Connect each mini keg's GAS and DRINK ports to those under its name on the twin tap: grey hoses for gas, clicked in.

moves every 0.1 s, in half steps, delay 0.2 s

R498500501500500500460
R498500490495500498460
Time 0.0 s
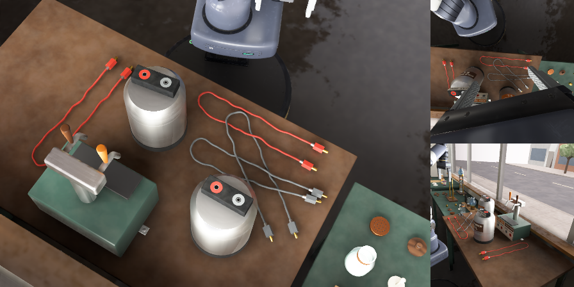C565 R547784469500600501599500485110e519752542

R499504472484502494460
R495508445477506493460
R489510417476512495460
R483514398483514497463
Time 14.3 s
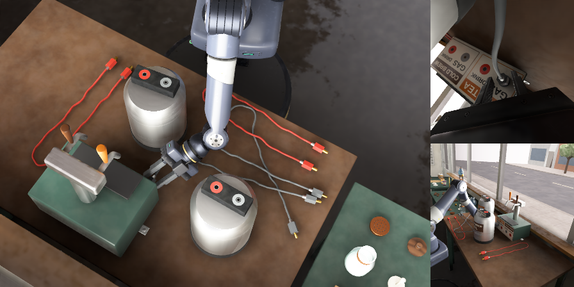C565 R464887396422547459561571465040e513790468

R583448544
R600452547506496495500
R607464544517490490500
R614480539527484486500
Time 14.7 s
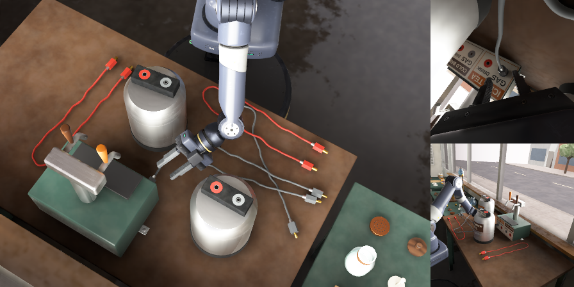C565 R477879403422547459561571465046e521782474

R621494536533478481500
R621504531537472475500
R619508526536466473500
R615510523533464472500
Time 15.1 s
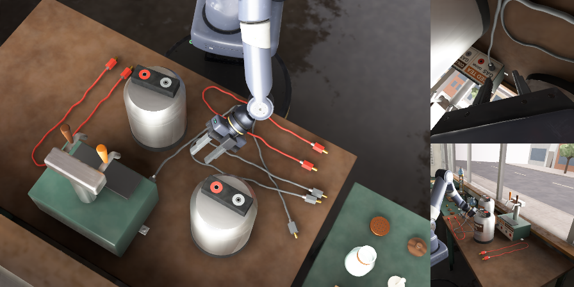C565 R501874411432562460571569485046e531772485

R613512522531462471500
R613510522526460471500
R615510521524458470500
R617508522520458467500
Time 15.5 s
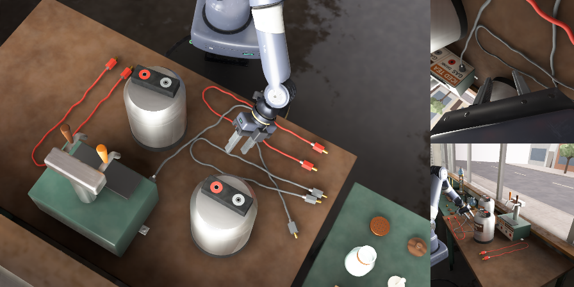C565 R527877417457583464583552521046e535767493

R619508521516458467500
R622506524511456466500
R627504525508456464500
R630500526505458463500
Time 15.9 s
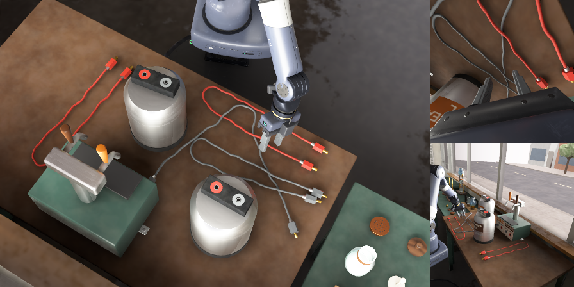C565 R552879421488594469580528553046e537766496

R624500524503462462500
R600498519500470470500
R564496511497480479500
R531496506499490487500
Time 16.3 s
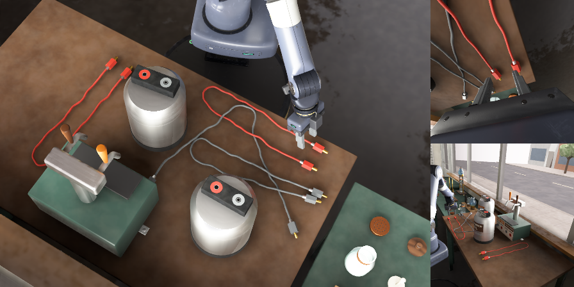C565 R580880427522594475565505576046e541767497

hold
hold
R498500501
hold
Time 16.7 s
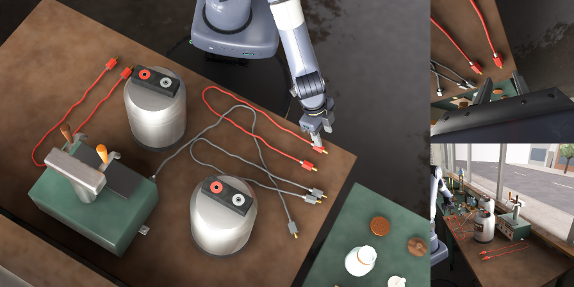C565 R589879429533591477557500582046e542767496

hold
R496520500500498500500
R494542501500496500500
R494552501500496500500
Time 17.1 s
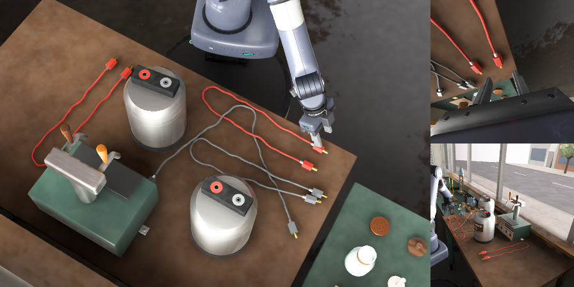C565 R589880428534591477558500582046e542767496

R496552500498496501500
R498546501
R499542503
R498530501
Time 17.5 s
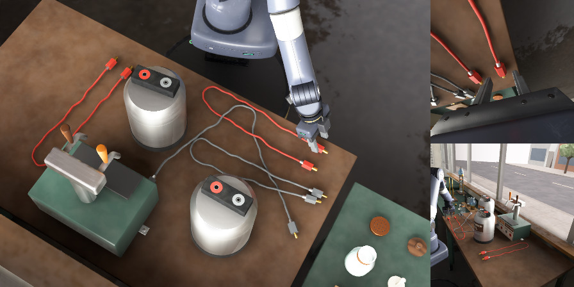C565 R588890428534591478555500583046e544772490

R498518501
R498506501500500500500
R498506501
R498506501500500500460
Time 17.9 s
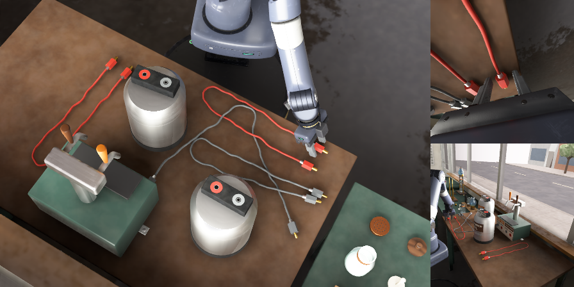C565 R588897428534591477555500584046e546776486

R498506501500500500460
R497506499499500503460
R497506499
hold
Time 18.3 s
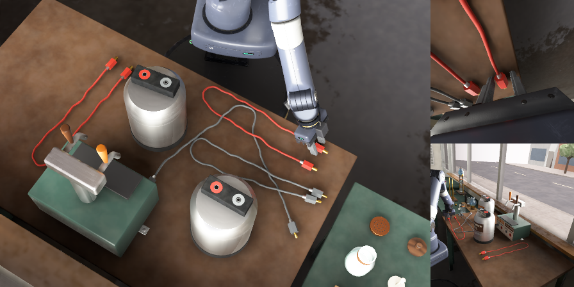C565 R588897428535591478555499584032e546776486

hold
hold
hold
R497480499
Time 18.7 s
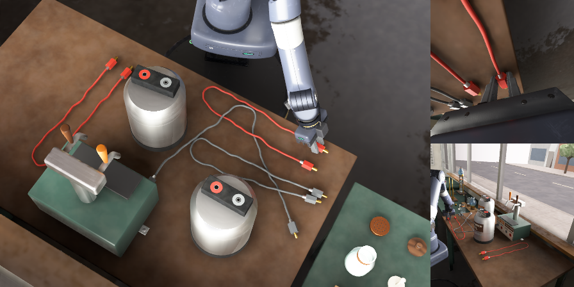C565 R588897429534591478555499584022e546776486

R495450498
R478418495500504504500
R453408488501510508500
R419428481505518515500
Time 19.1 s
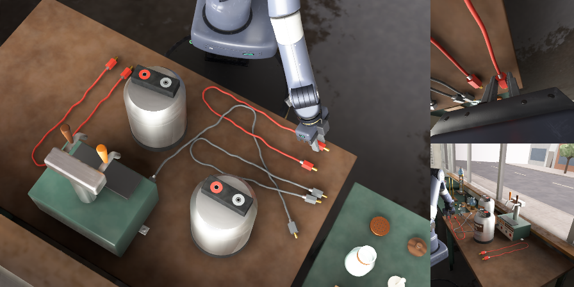C565 R587890428533592478555500583022e545773489

R391456476508526523500
R379478473508530527500
R374488473506532528500
R372494474506534528500
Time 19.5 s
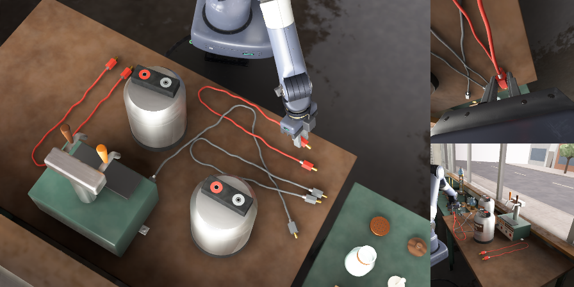C565 R568876424517596478567505574022e537766496

R373498475503536527500
R373500475501536528500
R371498476500536529500
R373498475498536529500
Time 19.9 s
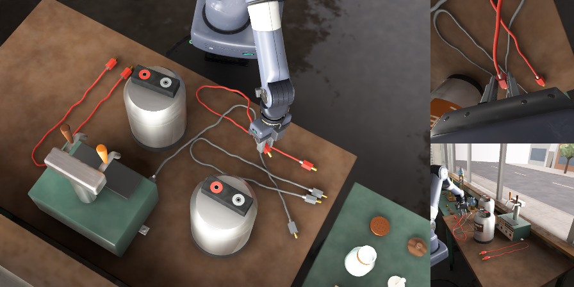C565 R541875418492598480581518555022e531766494

R371498476496538530500
R372498478494538531500
R371496481491538530500
R371496481490538531500
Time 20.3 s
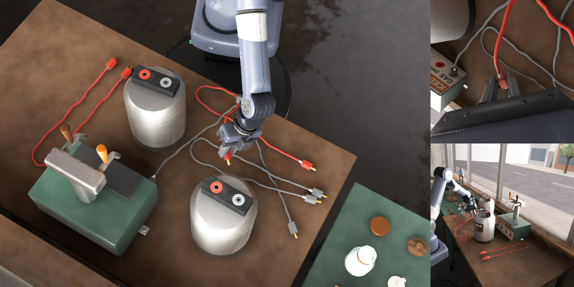C565 R514874412466593484588537531022e526769489

R374496482488536532500
R373496484483538531500
R374498488480538529500
R377502494479538527500
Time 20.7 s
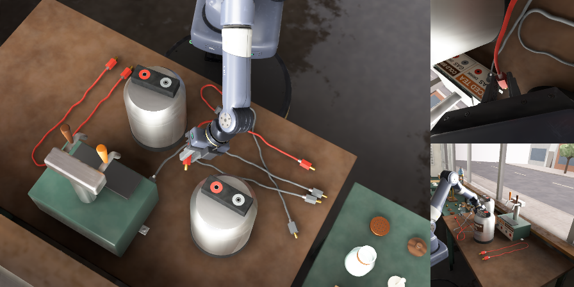C565 R486873408442581490581558502022e520774482

R388504499478536525500
R420504503481528517500
R451504504487518510500
R477502503494508505500
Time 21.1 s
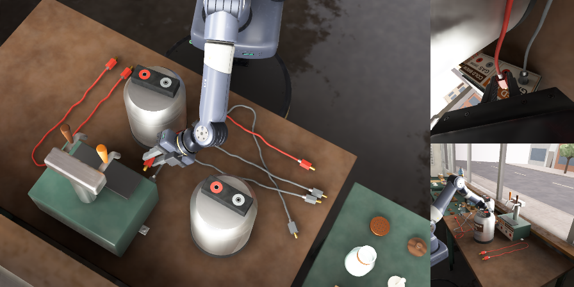C565 R461873407426567497565570471022e513781475

R493502503
hold
hold
R495518504
R490538507
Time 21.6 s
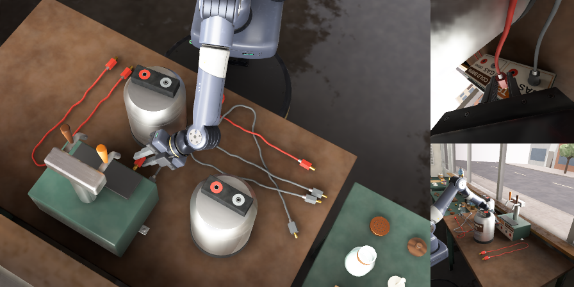C565 R457874407424565498561571465022e510783473

R485550507
R486550508
R488540508
R491524504
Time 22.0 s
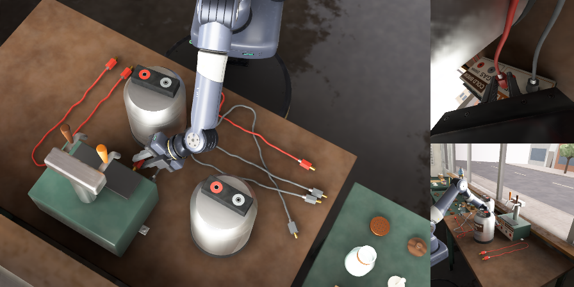C565 R455881408424565498561571465022e509787470

R492512497
R491504491498500501500
R492498486
R492498486498498501500
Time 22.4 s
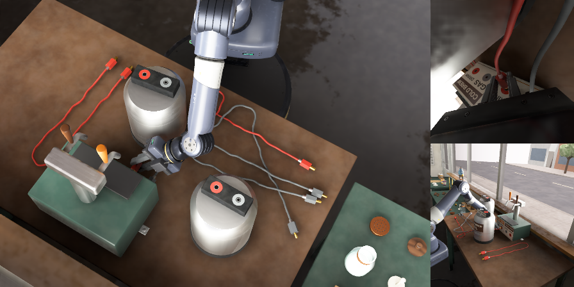C565 R453887408424565498561571465022e507790468

R495498494
R498500496
hold
hold
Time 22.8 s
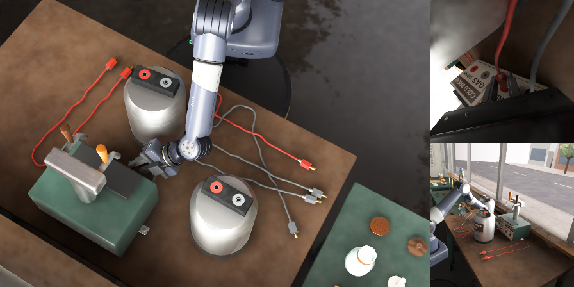C565 R451887406423564498561571464022e507792467

R492498486
R485498476498496501500
R483498472
R483498471
hold
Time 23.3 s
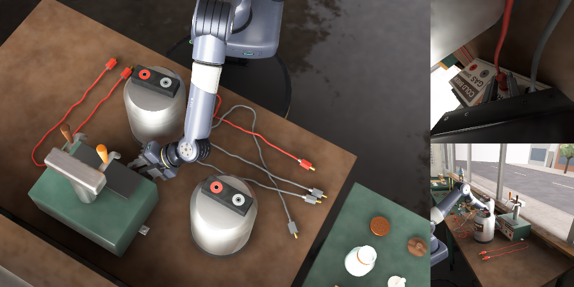C565 R450887404423564498561571465022e506793466

R486498478
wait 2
R494498492496496500500
R502498504497498499500
R502498505
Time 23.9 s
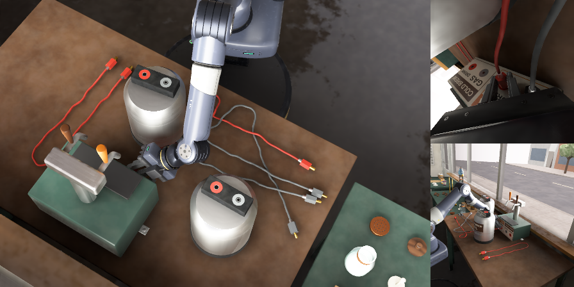C565 R450887403424564499561571464022e506794466

R502498505
hold
hold
R502498505500500500518
